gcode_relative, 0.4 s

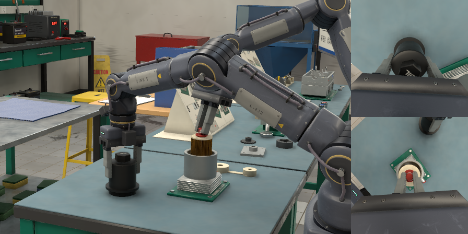R 483 19 169, 14 29 -95, 91 -41 0, 15. L 645 151 60, 0 0 -100, -48 -87 1, 71. Camera -162 1374 514, 46 -86 -21, -88 -48 3

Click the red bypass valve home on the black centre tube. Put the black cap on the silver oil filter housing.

T1 G91 G1 X0.3 Y0.0 Z7.9 A0.0 B0.0 C0.0 S0.0
T2 G91 G1 X0.4 Y0.2 Z-0.2 A0.0 B0.0 C0.0 S65.5
